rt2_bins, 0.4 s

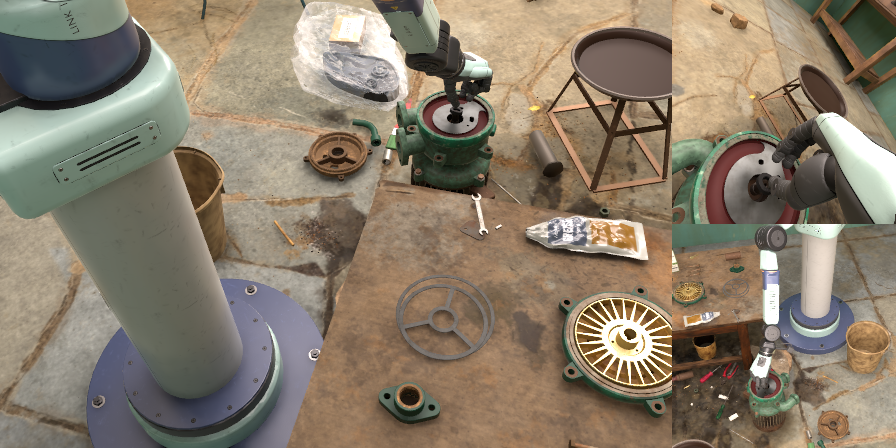R 696 76 340, 7 1 -100, 99 11 7, 15, tips 15 31 124, 24 60 125, 6 61 125, -10 40 66, -21 39 59. Camera -54 -648 1187, 32 55 -77, 82 -57 -6

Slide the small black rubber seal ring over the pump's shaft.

0 125 127 128 126 140 128 248 128 133 128 128 125 128 128 126 128 128 128 128 128 128 128
